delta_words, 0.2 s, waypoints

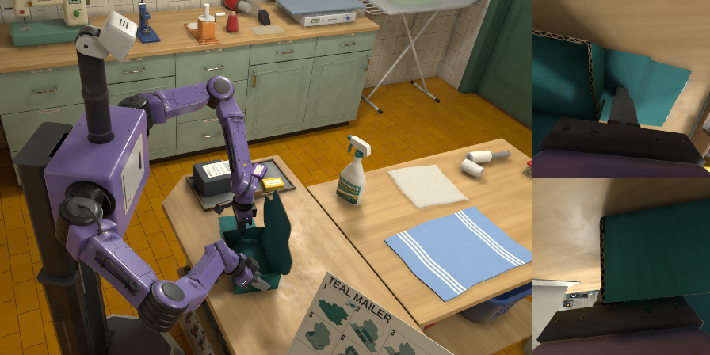R 109 1231 1036, 68 71 16, -26 4 96, 15. L 29 1246 1271, 0 100 0, -24 0 97, 0. Base. Camera 2111, 6 62 79, 100 -9 0

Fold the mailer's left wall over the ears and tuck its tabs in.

R right 1 down 13 away 1 tipright 1 close 4 L down 4 tipaway 0 B500500500
